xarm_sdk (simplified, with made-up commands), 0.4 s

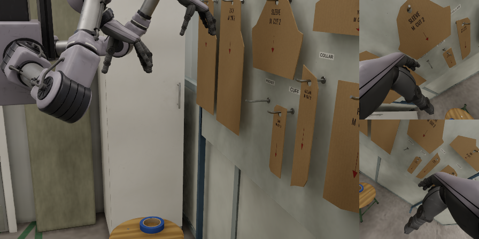R 313 -324 1427, 0 0 -100, 100 0 0, 96, tips 15 -12 123, 26 105 124, 5 106 125, -16 106 122, -40 102 103. L 620 -53 1507, 0 0 -100, -100 0 0, 96, tips 15 12 123, 26 -105 124, 5 -106 125, -16 -106 122, -40 -102 103. Base. Camera 135 -1400 1597, 29 92 -28, 96 -29 1
right.set_servo_cartesian([312.7, -324.4, 1426.7, 179.9, -0.1, 90.1])
right.set_gripper_position(850)
right.move_thumb(15.0, -12.0, 123.1)
right.move_index(25.9, 105.4, 124.4)
right.move_middle(5.0, 106.3, 125.3)
right.move_ring(-16.1, 106.2, 121.7)
right.move_little(-39.7, 102.0, 103.2)
left.set_servo_cartesian([619.6, -52.7, 1506.8, -179.8, 0.3, -89.8])
left.set_gripper_position(850)
left.move_thumb(15.0, 11.9, 123.1)
left.move_index(25.9, -105.4, 124.4)
left.move_middle(5.0, -106.2, 125.3)
left.move_ring(-16.1, -106.3, 121.7)
left.move_little(-39.7, -102.0, 103.2)
base.move(0.0, 0.0, 0.0)

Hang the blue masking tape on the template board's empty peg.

right.set_servo_cartesian([312.6, -323.9, 1426.5, 179.9, -0.1, 90.1])
left.set_servo_cartesian([619.6, -52.1, 1506.7, -179.7, 0.3, -89.8])
base.move(0.1, -111.2, 0.1)
